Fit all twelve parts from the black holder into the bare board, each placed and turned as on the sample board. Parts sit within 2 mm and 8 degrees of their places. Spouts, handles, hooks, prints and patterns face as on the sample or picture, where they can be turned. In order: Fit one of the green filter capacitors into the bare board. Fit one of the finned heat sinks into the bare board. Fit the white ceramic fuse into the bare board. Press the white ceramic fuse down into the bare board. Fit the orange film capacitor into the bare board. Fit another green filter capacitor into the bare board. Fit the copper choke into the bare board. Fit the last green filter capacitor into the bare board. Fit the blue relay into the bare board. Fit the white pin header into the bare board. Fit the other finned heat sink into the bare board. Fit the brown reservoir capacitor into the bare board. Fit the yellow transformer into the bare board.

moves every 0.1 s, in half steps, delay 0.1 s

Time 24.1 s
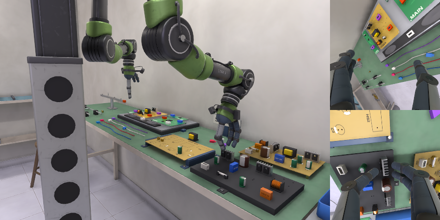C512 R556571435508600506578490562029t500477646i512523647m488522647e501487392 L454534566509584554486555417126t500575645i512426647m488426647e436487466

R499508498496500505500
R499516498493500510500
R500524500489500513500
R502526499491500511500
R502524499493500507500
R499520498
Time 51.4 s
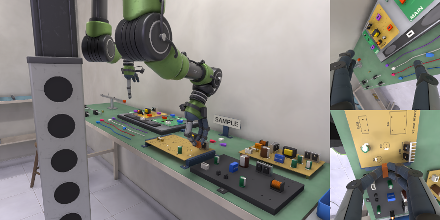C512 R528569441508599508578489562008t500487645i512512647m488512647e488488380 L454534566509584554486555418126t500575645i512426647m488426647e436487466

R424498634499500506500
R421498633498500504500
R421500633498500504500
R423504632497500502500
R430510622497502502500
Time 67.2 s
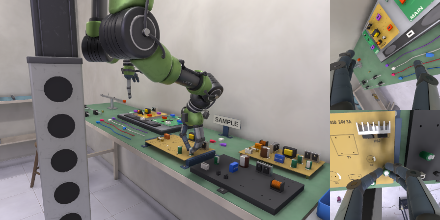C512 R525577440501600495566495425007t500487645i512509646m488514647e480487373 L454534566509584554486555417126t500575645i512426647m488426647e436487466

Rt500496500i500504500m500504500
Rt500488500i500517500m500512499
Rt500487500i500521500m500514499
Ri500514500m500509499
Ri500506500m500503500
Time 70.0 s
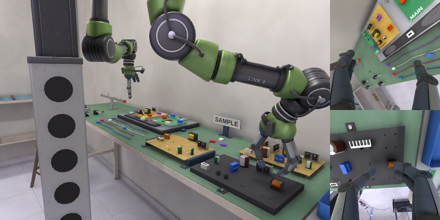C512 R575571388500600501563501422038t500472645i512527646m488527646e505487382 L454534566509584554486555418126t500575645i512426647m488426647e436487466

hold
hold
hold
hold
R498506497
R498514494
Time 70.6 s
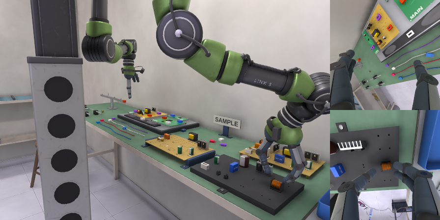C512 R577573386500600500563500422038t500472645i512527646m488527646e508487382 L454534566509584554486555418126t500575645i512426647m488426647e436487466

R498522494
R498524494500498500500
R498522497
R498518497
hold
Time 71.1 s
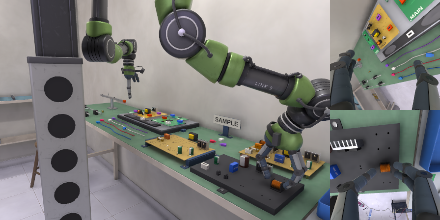C512 R577577385500600500563501423038t500472645i512527646m488527646e510486381 L454534566509584554486555418126t500575645i512426647m488426647e436487466

R497506500
hold
hold
hold
Rt500504500i500497500m500496500
Ri500496500m500495500
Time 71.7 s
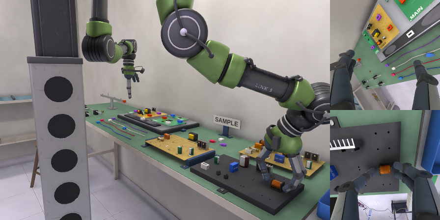C512 R577579385500600500563500423038t500472645i512527646m488527646e511486381 L454534566509584554486555418126t500575645i512426647m488426647e436487466

Rt500505500
Rt500504500i500496500m500495500
Rt500504500i500496500m500495500
Rt500504500i500496500m500495500
Rt500501500i500501500m500499500
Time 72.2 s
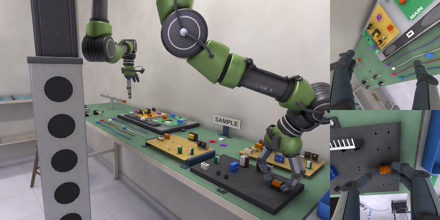C512 R577579385500600500563500423027t500478645i512522646m488521647e511486381 L454534566509584554486555418126t500575645i512426647m488426647e436487466

Rt500503499i500499500m500498499
Rt500507498i500496499m500495498
Rt500509497i500493498m500493498
R500498500i500494498
R499488498i500493498m500492498
R498474501
R491450511
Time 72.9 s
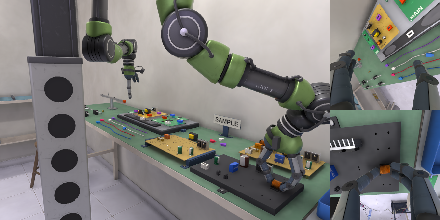C512 R577578385500600500563500423024t500479645i512521646m488520647e511486381 L454534566509584554486555418126t500575645i512426647m488426647e436487466

R481430526
R461428555
R445438584
R431460606
R425478618500500500500
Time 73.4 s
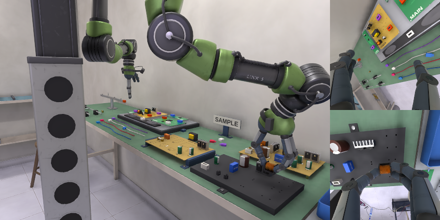C512 R573567392500600500563500423024t500479645i512521646m488520647e501488383 L454534566509584554486555418126t500575645i512426647m488426647e436487466

R423490622
R421496623
R420498622
R420500622
R420500622502502499500
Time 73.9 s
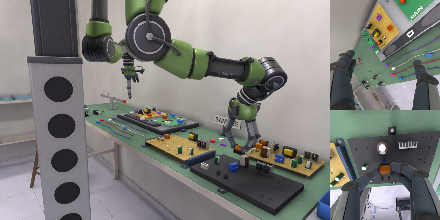C512 R558564416500600499563499423024t500479645i512521646m488520647e488488383 L454534566509584554486555417126t500575645i512426647m488426647e436487466

R421500623
R419500624
R421500626
R419500624
R421500623
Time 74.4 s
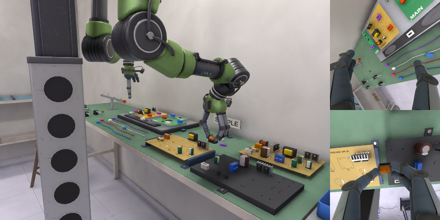C512 R542564441501600499563499422024t500479645i512521646m488520647e485488380 L454534566509584554486555417126t500575645i512426647m488426647e436487466

R422500625
R422500625
R422500625
R422502625
R422508625
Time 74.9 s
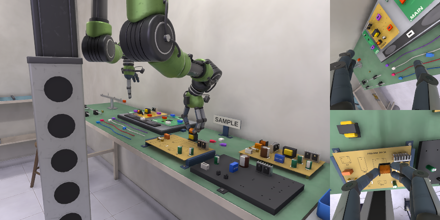C512 R527564465501600499563499422024t500479645i512521646m488520647e490488383 L454534566509584554486555417126t500575645i512426647m488426647e436487466

R424516621
R435532601
R450546578
R469548547
R485540523
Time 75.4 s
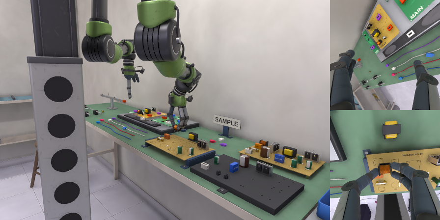C512 R513569487501600499563499422024t500479645i512521646m488520647e496487397 L454534566509584554486555417126t500575645i512426647m488426647e436487466

R495526506
R498514501
R499506498
hold
hold
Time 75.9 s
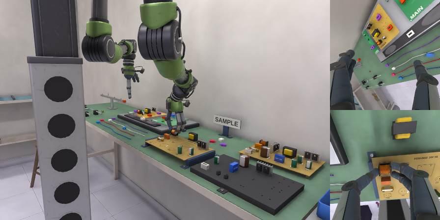C512 R511574491500600499563499422024t500479645i512521646m488520647e497487401 L454534566509584554486555417126t500575645i512426647m488426647e436487466

R500500497
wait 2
R498498497498500501500
R496498495
hold
R498500497
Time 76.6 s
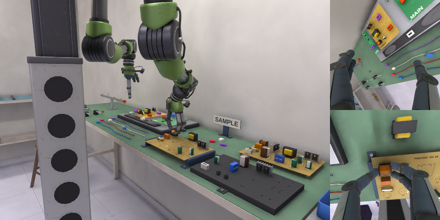C512 R511575490500600499563499422024t500479645i512521646m488520647e497486401 L454534566509584554486555417126t500575645i512426647m488426647e436487466

R498502497
R496506495
R498506497
R498506497
R499506498
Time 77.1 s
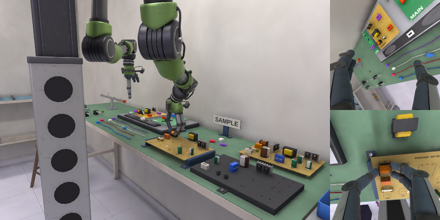C512 R511576490500600499563499422024t500479645i512521646m488520647e497486401 L454534566509584554486555417126t500575645i512426647m488426647e436487466

R500506497
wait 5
Rt500504499i500497499m500496499
Rt500501500i500500501m500500501
R499498498t500499500i500502500m500502500
Rt500497500i500503500m500503500
Rt500496500i500504500m500504500
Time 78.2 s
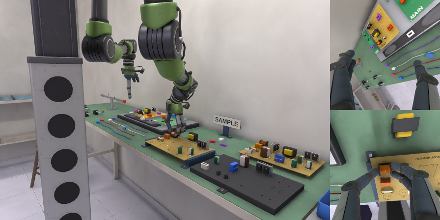C512 R511577490500600499563499422027t500478645i512522647m488522647e497486402 L454534566509584554486555417126t500575645i512426647m488426647e436487466

Ri500503500m500503500
Rm500503500
Rt500499500
Rt500499500
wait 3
R500488497
R501470494
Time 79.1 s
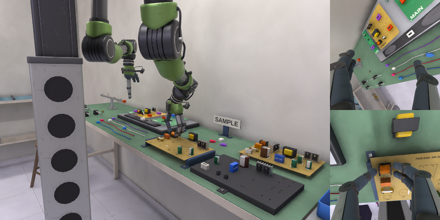C512 R511577490500600499563499422035t500473645i512525647m488526647e497486402 L454534566509584554486555417126t500575645i512426647m488426647e436487466

R511454475500496500500
R527448441500492500500
R545454408500488500500
R559470384500486500500
R564484370500486500500
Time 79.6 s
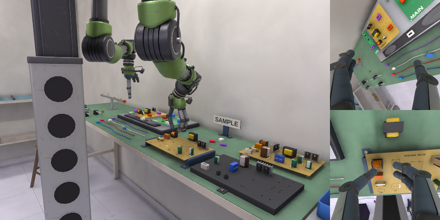C512 R514569484500600499565499424035t500473645i512525647m488526647e495488394 L454534566509584554486555417126t500575645i512426647m488426647e436487466

R568494365500486500500
R568498365500486500500
R570500364500484500500
R568500365499484498500
R568502362499484498500
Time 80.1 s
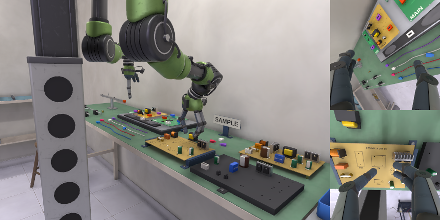C512 R528567458499600500572500431035t500473645i512526647m488526647e489488381 L454534566509584554486555417126t500575645i512426647m488426647e436487466

R566504366499486498500
R565510372499486498500
R553520393499488498500
R539528420499490498500
R524530451
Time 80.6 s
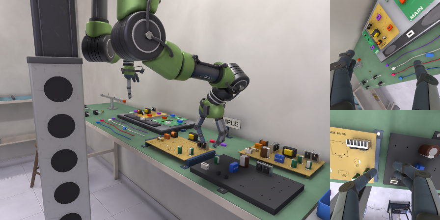C512 R541568432500600501579501439035t500473645i512526647m488526647e484488380 L454534566509584554486555417126t500575645i512426647m488426647e436487466

R513524473
R506516488
hold
hold
hold
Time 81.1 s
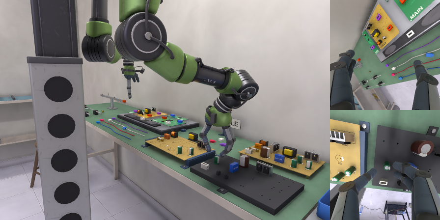C512 R544573426500600500581500441035t500473645i512526647m488526647e485488381 L454534566509584554486555417126t500575645i512426647m488426647e436487466

R497500500
hold
Rt500504500i500496500m500495499
R499502498t500505500i500495500m500494499
R499504498500502500500t500505500i500495500m500494500
R499508496t500502500i500498500m500498500
R499512496t500505498i500496499m500496499
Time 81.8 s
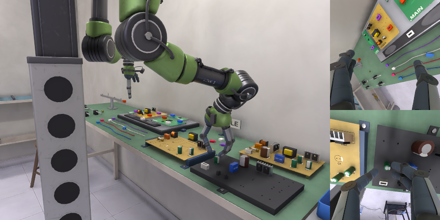C512 R544573426500600500580500441027t500478645i512521647m488521646e485488381 L454534566509584554486555417126t500575645i512426647m488426647e436487466

R498518497501502502500t500502500i500499500m500499500
R499522498t500505499i500496499m500497499
R499520498t500498501i500500501m500501501
R499518498t500498501
R499512498
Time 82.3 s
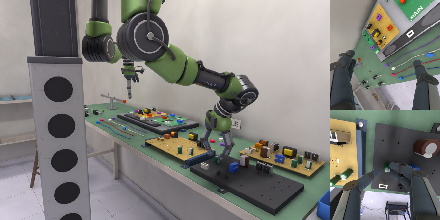C512 R544577426500600500580501439019t500482645i512518646m488518646e486488382 L454534566509584554486555417126t500575645i512426647m488426647e436487466

Ri500501500
hold
hold
hold
Rt500506500i500495500m500494500
hold
